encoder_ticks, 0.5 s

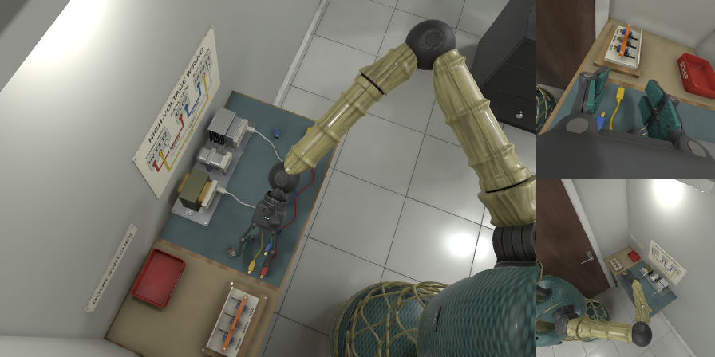R joints 114 43 47 114 -4 -22 87, 676 -11 62, 3 85 -52, 100 -3 1, 60. Torso joints 584. Camera 594 211 1229, 10 -36 -93, -94 -35 3
3348,2540,2582,3347,2007,1799,3034,60,584

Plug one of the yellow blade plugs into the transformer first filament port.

3311,2541,2601,3337,2012,1801,3012,28,584
